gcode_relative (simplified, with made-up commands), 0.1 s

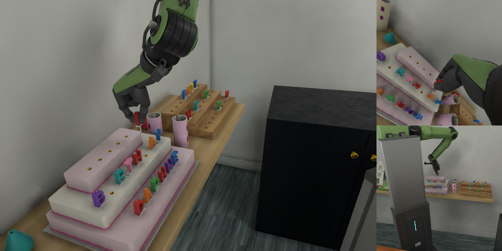R 277 -454 197, -8 -16 -98, 78 -63 4, 0, tips 15 37 125, 16 57 126, 7 45 64, -10 43 57. Base. Camera 363 114 478, -31 -82 -48, -93 37 -4

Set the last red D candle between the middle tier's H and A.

G91 G1 X-0.2 Y-1.2 Z-2.2 A0.0 B0.0 C0.0 S0.4
